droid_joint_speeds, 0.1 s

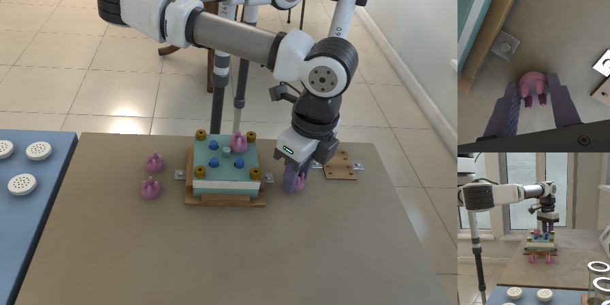R joints 39 94 -88 122 -86 89 17, 617 159 22, 0 0 -100, -92 40 0, 30. Torso joints 521. Base. Camera 1074 155 489, -70 -19 -69, -33 94 8

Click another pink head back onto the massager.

[0.03, 0.25, 0.53, -0.12, 0.49, 0.33, -0.07, 1.00, -0.068, 0.000, 0.000, 0.00]
